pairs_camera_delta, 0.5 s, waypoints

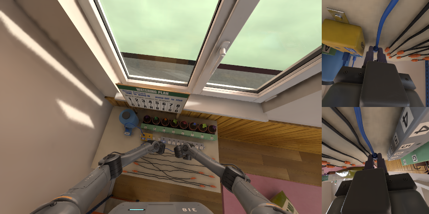R 273 395 901, 68 35 65, 13 -92 37, 14. L -144 332 929, -66 16 73, -18 92 -36, 15. Base. Head 0 66. Camera 1019, 0 -41 -91

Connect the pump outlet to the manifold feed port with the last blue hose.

R: position x=-56 y=-54 z=-58 rotation rx=+15.0 ry=-16.9 rz=+22.0 grip=-14 | L: position x=+5 y=-24 z=-53 rotation rx=+10.1 ry=+19.0 rz=-24.5 grip=-15 | base forward=+0 left=+0 turn_left=+0.0
